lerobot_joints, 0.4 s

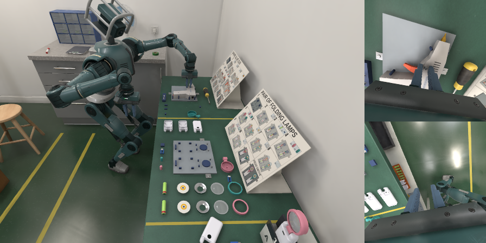R joints 122 90 -104 119 -81 105 109, 330 -409 120, 0 1 -100, -98 -19 -1, 29. L joints 104 25 -107 81 104 -82 -20, 528 117 56, 0 0 -100, 95 30 0, 15. Torso joints 264. Base. Camera 761 -1130 695, -17 78 -61, 97 24 4
{"right_j1.pos": 121.7, "right_j2.pos": 89.9, "right_j3.pos": -104.0, "right_j4.pos": 118.7, "right_j5.pos": -80.7, "right_j6.pos": 104.9, "right_j7.pos": 109.0, "right_grip.pos": 26, "left_j1.pos": 103.8, "left_j2.pos": 25.0, "left_j3.pos": -106.6, "left_j4.pos": 80.6, "left_j5.pos": 104.2, "left_j6.pos": -81.7, "left_j7.pos": -19.6, "left_grip.pos": 14, "t1.pos": 263.9, "forward.pos": 0.0, "left.pos": 0.0, "turn_left.pos": 0.0}

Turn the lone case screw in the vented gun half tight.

{"right_j1.pos": 121.6, "right_j2.pos": 90.0, "right_j3.pos": -104.1, "right_j4.pos": 118.8, "right_j5.pos": -80.8, "right_j6.pos": 104.7, "right_j7.pos": 108.9, "right_grip.pos": 26, "left_j1.pos": 106.7, "left_j2.pos": 24.0, "left_j3.pos": -111.4, "left_j4.pos": 80.6, "left_j5.pos": 107.6, "left_j6.pos": -78.9, "left_j7.pos": 31.5, "left_grip.pos": 14, "t1.pos": 265.0, "forward.pos": 0.0, "left.pos": -0.1, "turn_left.pos": 0.0}
